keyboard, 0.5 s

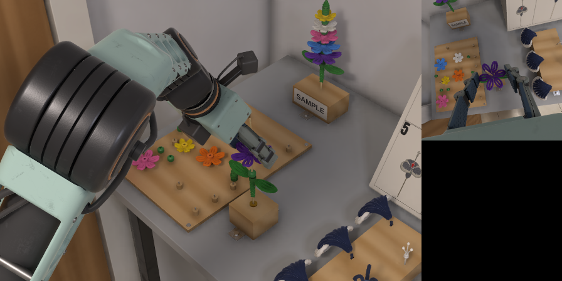R 20 747 827, 37 86 36, 71 -1 -71, 62. Base. Camera 919, -4 66 75, 100 6 0

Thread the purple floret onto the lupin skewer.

> a1 f26 x1
